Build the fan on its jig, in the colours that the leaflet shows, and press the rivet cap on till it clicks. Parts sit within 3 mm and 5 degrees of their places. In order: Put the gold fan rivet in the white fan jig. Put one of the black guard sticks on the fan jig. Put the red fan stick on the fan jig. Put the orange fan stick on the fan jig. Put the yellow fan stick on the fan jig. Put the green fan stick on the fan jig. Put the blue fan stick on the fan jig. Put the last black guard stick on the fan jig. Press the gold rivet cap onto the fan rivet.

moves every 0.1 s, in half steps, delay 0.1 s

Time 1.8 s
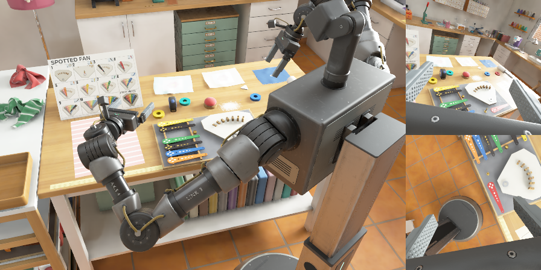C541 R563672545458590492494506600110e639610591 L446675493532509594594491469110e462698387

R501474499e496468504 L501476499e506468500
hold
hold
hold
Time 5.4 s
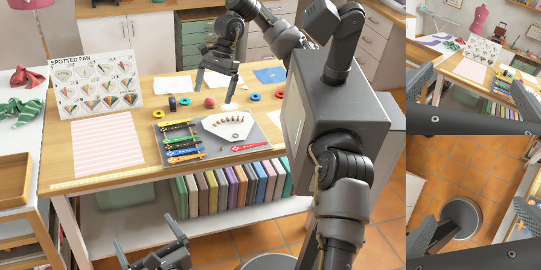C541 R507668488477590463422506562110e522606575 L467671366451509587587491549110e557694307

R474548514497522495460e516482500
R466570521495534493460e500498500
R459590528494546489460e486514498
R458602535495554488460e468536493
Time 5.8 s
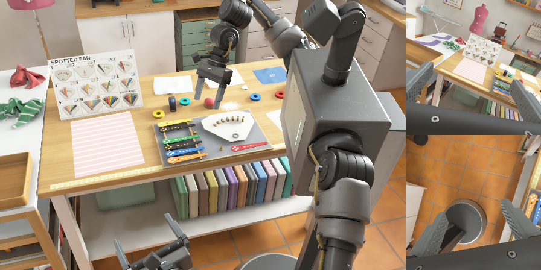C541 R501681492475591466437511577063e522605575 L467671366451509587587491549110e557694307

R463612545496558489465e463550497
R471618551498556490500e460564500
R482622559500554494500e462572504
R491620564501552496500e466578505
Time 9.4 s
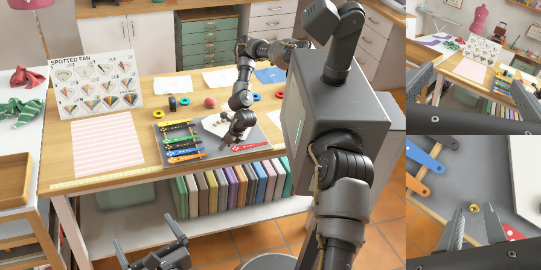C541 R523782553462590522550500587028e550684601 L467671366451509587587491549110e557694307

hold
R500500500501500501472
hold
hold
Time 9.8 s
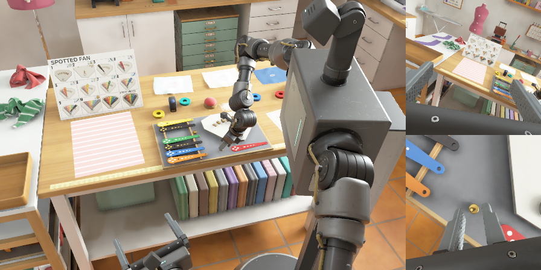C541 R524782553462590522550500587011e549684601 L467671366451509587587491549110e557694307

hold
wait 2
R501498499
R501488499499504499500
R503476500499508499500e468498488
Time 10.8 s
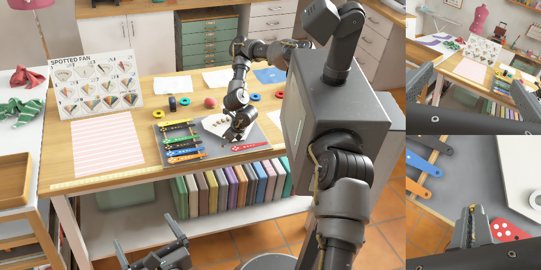C541 R527774556465590525560501580005e541683597 L467671366451509587587491549110e557694307

R557496572501530499500e579472546
R556502566501526499500e614464561
R547502552500520500500e609462551
R533504535499516501500e586470533
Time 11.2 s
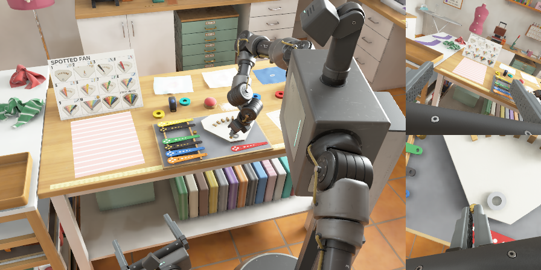C541 R538774569471590533574499567005e558678606 L467671366452509587587491549110e557694307

R518506522499512501500e559480520
R505506510e535488509
R502506504
R501506501
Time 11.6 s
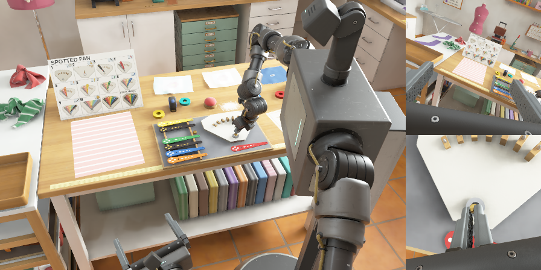C541 R541775573473590534579500562005e566675609 L467671366451509587587491549110e557694307

hold
hold
hold
hold
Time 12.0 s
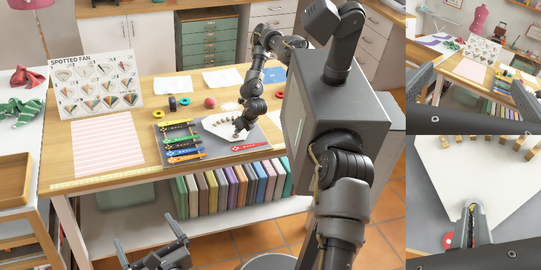C541 R541776573473590534579500562005e567675609 L467671366451509587587491549110e557694307

hold
hold
R499504501
R497508503
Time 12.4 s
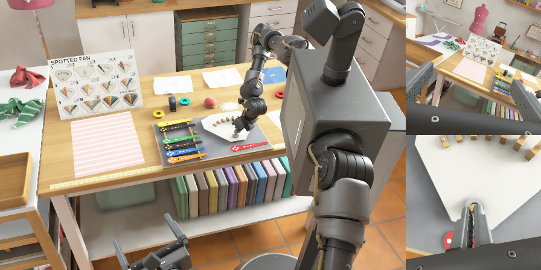C541 R541776573473590534579500562005e567675609 L467671366451509587587491549110e557694307

hold
R499504501
R500504500
R501502499
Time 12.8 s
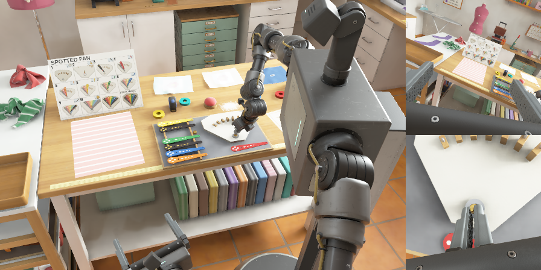C541 R541777573473590534579500562005e567675609 L467671366451509587587491549110e557694307

R500502500
R501502501
R499504501
R500502500
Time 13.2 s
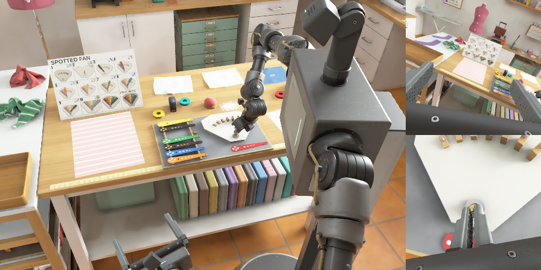C541 R541777573473590534579500562005e568675609 L467671366451509587587491549110e557694307

hold
hold
hold
R499504501
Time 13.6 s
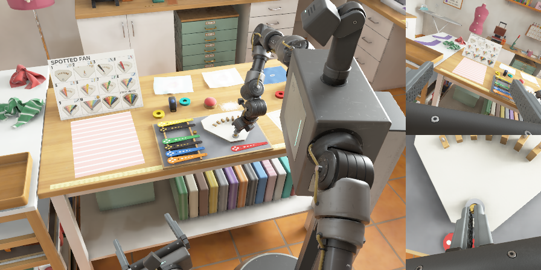C541 R541777573473590534579500562005e567675609 L467671366451509587587491549110e557694307

R499502501
R500502500
hold
hold
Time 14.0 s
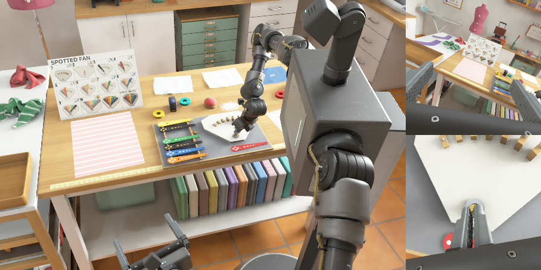C541 R541777573473590534579500562005e567675609 L467671366451509587587491549110e557694307

hold
hold
R500502503
hold
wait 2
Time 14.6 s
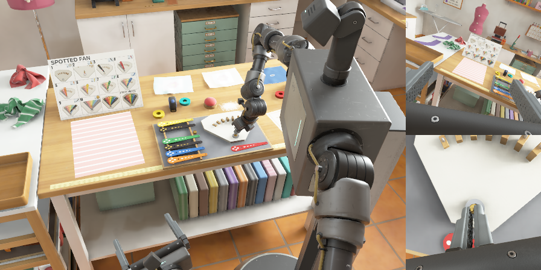C541 R541777573473590534579500562005e568675609 L467671366451509587587491549110e557694307

hold
R501504501
R501502501
R500502503
hold
R500502500
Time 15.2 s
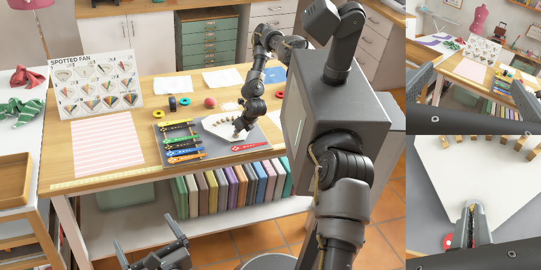C541 R541777573473590534579500562005e568675609 L467671366451509587587491549110e557694307

hold
R501502501
hold
R500502500
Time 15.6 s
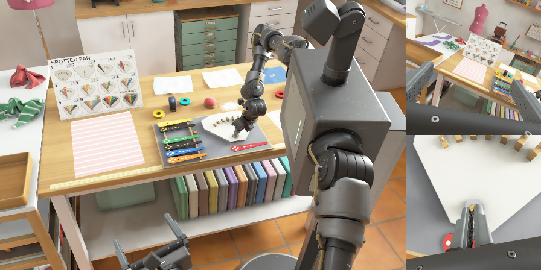C541 R541777574473590534579500562005e568675609 L467671366451509587587491549110e557694307

hold
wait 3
R500500500
R500502500
hold
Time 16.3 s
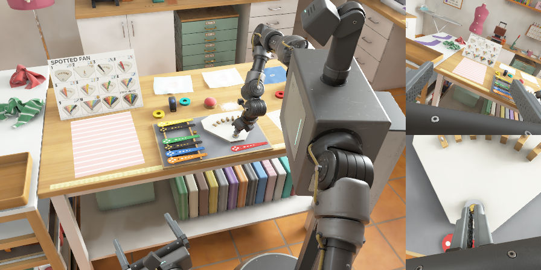C541 R541777573473590534579500562005e568675609 L467671366451509587587491549110e557694307

R500502500
hold
hold
R500500500500500500528
hold
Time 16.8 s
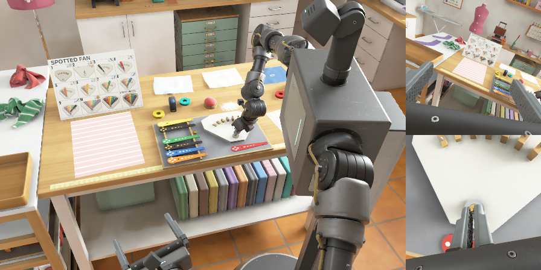C541 R541778573473590534579500562005e568675609 L467671366451509587587491549110e557694307

hold
hold
hold
R500492500500496500500
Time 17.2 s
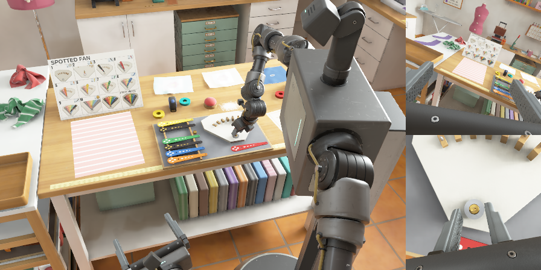C541 R541778573473590534579500562033e568675609 L467671366451509587587491549110e557694307

R499478499497488497500
R477466493494474495500
R442464484490460491500
R411474477488450487500
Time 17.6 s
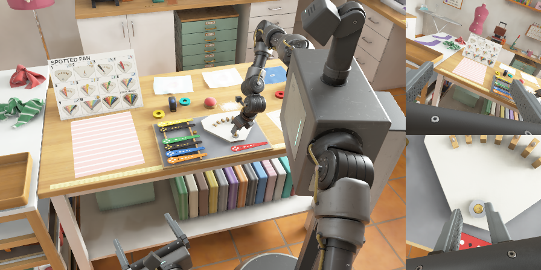C541 R536773572471592526568501574033e569670611 L467671366451509587587491549110e557694307

R388488476489444482500
R379498473490444481500
R375502472493444481500
R379500473493444481500e409508467
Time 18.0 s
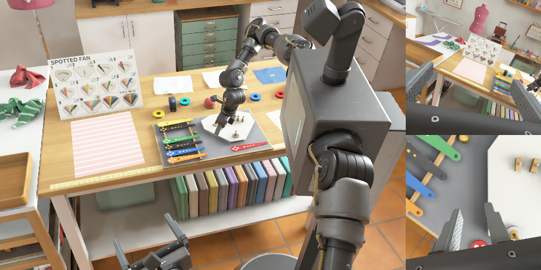C541 R513771567476597509535500594033e557670608 L467671366451509587586491549110e557694307

R378500472496442480500e398504461
R381498475497444482500e395500453
R387500477500448482500e399506445
R400504481500452482500e406508441
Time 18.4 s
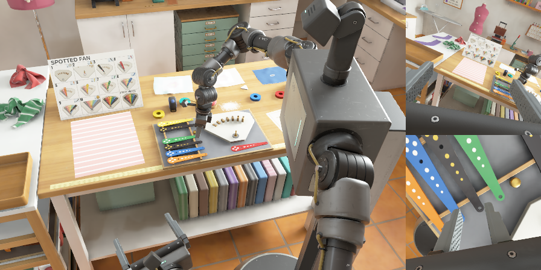C541 R490771562487599500497500600033e537671599 L467671366451509587586491549110e557694307

R417514482500456484500e415510439
R437524487502468489500e431512445
R463536494502484494500e456518459
R483538498
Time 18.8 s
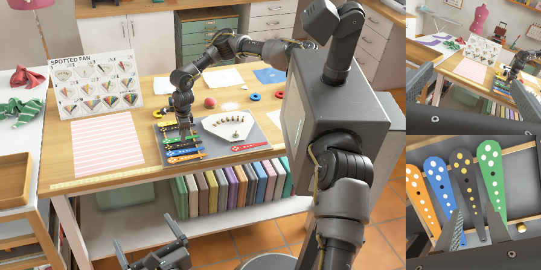C541 R476776559497600498475501597033e523674588 L467671366451509587586491549110e557694307

R494530500
R499520499500500503500
R501510501
R500504500
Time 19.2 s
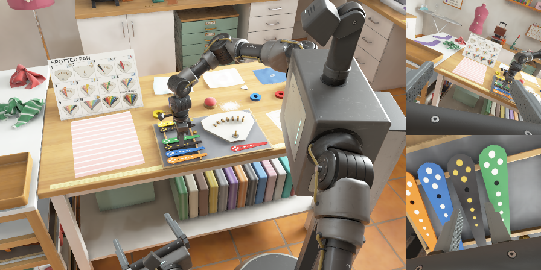C541 R476780559496600499475500597033e522677586 L467671366451509587587491549110e557694307

hold
hold
hold
R503508500
R505518497500498500500
